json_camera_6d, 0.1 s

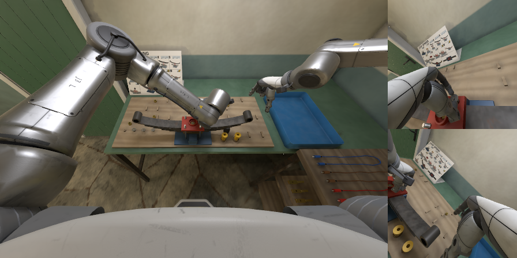R 294 -127 592, 0 57 82, -34 -77 53, 69, tips 9 -7 133, 16 109 135, 7 47 81, -11 43 71. L 33 -69 697, -5 56 83, 53 71 -45, 7, tips 17 -35 123, 19 -67 124, 7 -49 68, -11 -47 60. Base. Head 0 55. Camera 691, 0 -57 -82
{"right": {"position": [0.294, -0.127, 0.592], "rotation": [-0.939, 0.283, -0.194, -0.343, -0.773, 0.533], "gripper": 0.069, "thumb": [0.009, -0.007, 0.133], "index": [0.016, 0.109, 0.135], "middle": [0.007, 0.047, 0.081], "ring": [-0.011, 0.043, 0.071]}, "left": {"position": [0.033, -0.069, 0.697], "rotation": [0.846, -0.419, 0.330, 0.531, 0.715, -0.455], "gripper": 0.007, "thumb": [0.017, -0.035, 0.123], "index": [0.019, -0.067, 0.124], "middle": [0.007, -0.049, 0.068], "ring": [-0.011, -0.047, 0.060]}, "base": [0.000, 0.000, 0.000], "head": [-0.001, 0.959]}

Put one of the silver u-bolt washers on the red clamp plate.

{"right": {"position": [0.294, -0.127, 0.592], "rotation": [-0.939, 0.283, -0.194, -0.343, -0.773, 0.534], "gripper": 0.069, "thumb": [0.009, -0.007, 0.133], "index": [0.016, 0.109, 0.135], "middle": [0.007, 0.047, 0.081], "ring": [-0.011, 0.043, 0.071]}, "left": {"position": [0.033, -0.063, 0.706], "rotation": [0.846, -0.420, 0.329, 0.531, 0.715, -0.454], "gripper": 0.000, "thumb": [0.018, -0.044, 0.120], "index": [0.020, -0.058, 0.121], "middle": [0.007, -0.048, 0.068], "ring": [-0.011, -0.047, 0.060]}, "base": [0.000, 0.000, 0.000], "head": [-0.002, 0.959]}
